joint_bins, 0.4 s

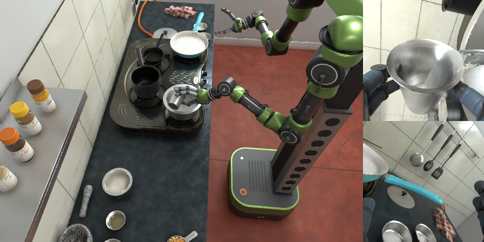R joints 79 11 77 66 -94 -42, 402 -665 133, 97 -24 5, -21 -70 68, 126, tips 0 -75 145, 12 74 147, -12 74 147. L joints -30 -5 112 -24 -66 40, 598 59 190, 99 9 -5, -4 -11 -99, 54, tips 0 36 145, 12 -36 147, -12 -35 146. Torso joints 766. Camera 499 973 1226, 6 -60 -80, -100 -9 0

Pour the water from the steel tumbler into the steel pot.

128 128 128 128 128 128 255 128 128 128 128 128 128 128 128 128 112 130 113 75 126 131 79 128 128 128 128 128 128 128 128 128 128
